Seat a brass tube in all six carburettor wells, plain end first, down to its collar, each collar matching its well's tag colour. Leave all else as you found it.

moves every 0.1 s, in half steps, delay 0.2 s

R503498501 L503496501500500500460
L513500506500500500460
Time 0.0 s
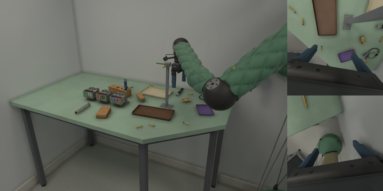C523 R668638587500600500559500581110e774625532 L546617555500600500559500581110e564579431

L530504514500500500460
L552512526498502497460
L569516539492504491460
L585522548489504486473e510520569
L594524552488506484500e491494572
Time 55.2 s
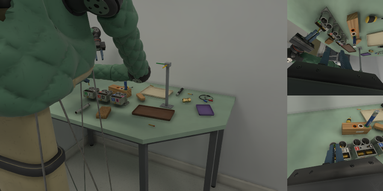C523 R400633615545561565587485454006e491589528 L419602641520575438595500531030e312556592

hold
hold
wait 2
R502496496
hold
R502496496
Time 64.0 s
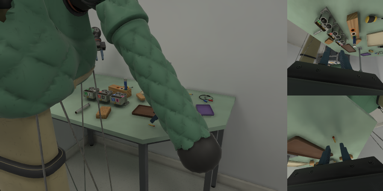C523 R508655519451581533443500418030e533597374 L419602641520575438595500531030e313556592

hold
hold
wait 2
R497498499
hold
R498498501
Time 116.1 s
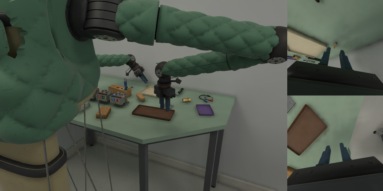C523 R523638517505600504563500423031e601537430 L502658672558581493513500599024e377587591

L496518500500500500500
L496510498
hold
hold
L496498498500500500493
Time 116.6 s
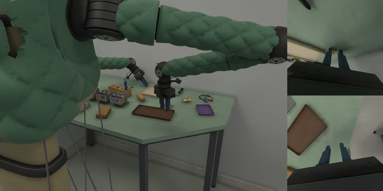C523 R523638517505600504563500423031e601537430 L502663672558581492513500599020e380588590

hold
L497498499500500500495
hold
L499498498500500500497
hold
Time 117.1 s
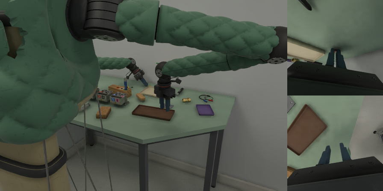C523 R524638517505600504563500423031e601537430 L502663672558581492513500599007e380588590

hold
hold
L496496498
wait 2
L498496497
L498496497500500500508
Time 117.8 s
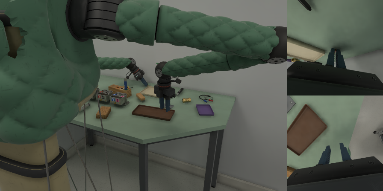C523 R524638517505600504563500423031e601537430 L502663672558581492513500599006e380588590

hold
L499498498
hold
hold
hold
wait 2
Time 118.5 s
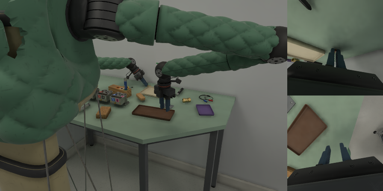C523 R523638517505600504563500423031e601537430 L502663671558581492513500599014e380588590

L499496498
L502496499
L503494498
L502496496
L499498498
L497498499500500500495
hold
